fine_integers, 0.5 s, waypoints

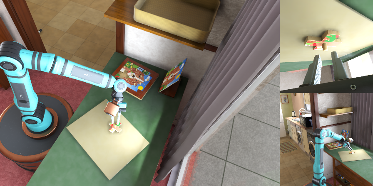R 661 -71 57, 6 -76 -65, 100 8 0, 22. Camera 783 -594 1239, 0 54 -84, 99 13 8
66065,-7116,5655,16322,17655,-7547,2216

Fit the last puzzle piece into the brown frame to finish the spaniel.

66242,-8378,3460,16315,17658,-7549,2216
